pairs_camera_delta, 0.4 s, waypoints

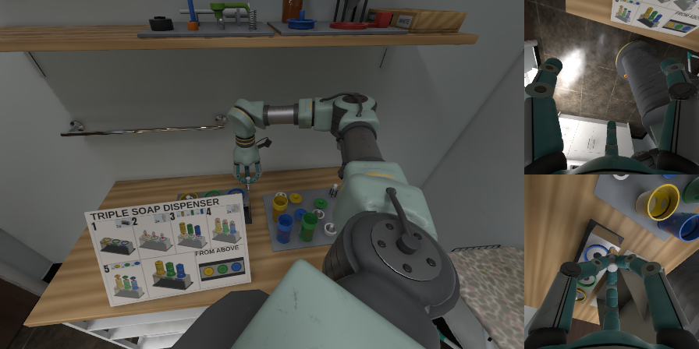R -51 14 717, 0 75 66, 12 66 -74, 11, tips 0 -13 146, 13 7 147, -10 6 146. L -401 112 190, 0 75 66, 65 -50 57, 142, tips 0 82 147, 71 -41 147, -71 -41 147. Base. Head -50 41. Camera 693, 0 -75 -66

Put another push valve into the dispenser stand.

R: position x=-143 y=+15 z=+7 rotation rx=+0.1 ry=-0.2 rz=+0.1 grip=-11 thumb thumb_x=+0 thumb_y=+10 thumb_z=-4 index index_x=-13 index_y=-9 index_z=-8 middle middle_x=+12 middle_y=-6 middle_z=-7 | L: position x=+0 y=+0 z=+0 rotation rx=+0.1 ry=+0.0 rz=-0.1 | base forward=+0 left=+0 turn_left=+0.0 | head pan=+0.1 tilt=+0.0
